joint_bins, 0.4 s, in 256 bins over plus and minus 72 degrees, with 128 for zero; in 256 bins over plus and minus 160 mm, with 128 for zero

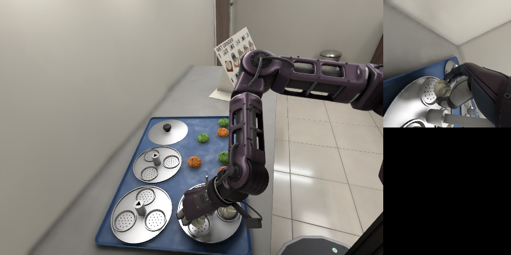R joints 100 18 -116 105 49 -71 78, 534 -8 65, 12 -29 -95, 95 31 3, 35, tips 12 15 104, 20 62 105, 5 62 105, -8 35 47, -18 35 43. Torso joints 610. Base. Camera 486 258 555, 10 -79 -61, -99 -6 -9

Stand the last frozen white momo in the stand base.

127 128 127 128 127 128 129 63 128 128 128 128 128 128 128 128 128 128 128 128 128 128 128 128 128 128 128
